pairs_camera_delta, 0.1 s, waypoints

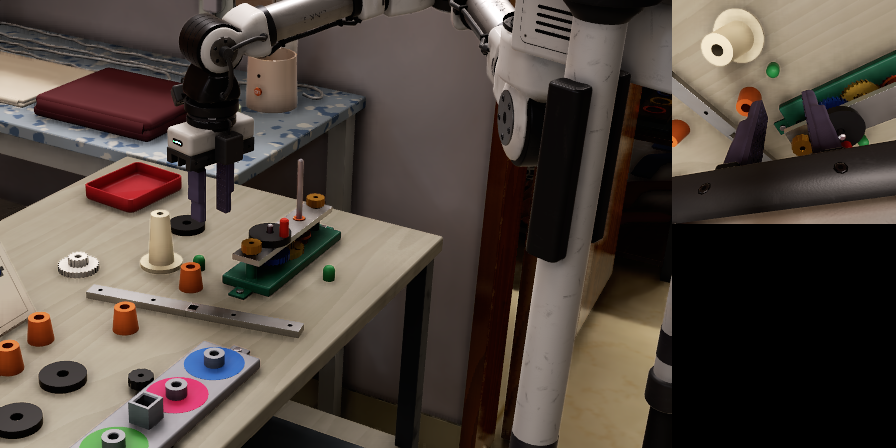R -166 -22 1491, -5 90 43, 68 -28 68, 34. Base. Camera 716, 4 -90 -43

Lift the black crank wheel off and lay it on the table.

position x=+25 y=-17 z=-8 rotation rx=-0.9 ry=+8.3 rz=+3.4 grip=+36 | base forward=+1 left=+0 turn_left=+0.0
